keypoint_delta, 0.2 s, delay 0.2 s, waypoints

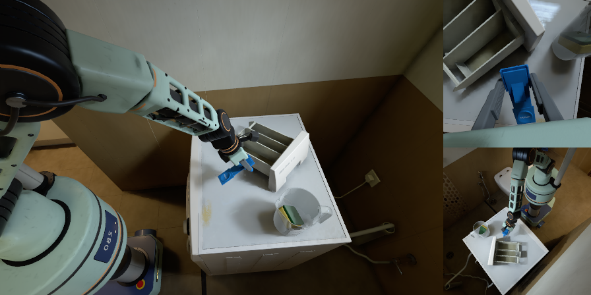R 73 604 369, 45 89 3, 37 -15 -92, 40. Camera 733, -2 81 59, 100 2 0

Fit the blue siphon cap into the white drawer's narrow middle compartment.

R508471543473512474495504514
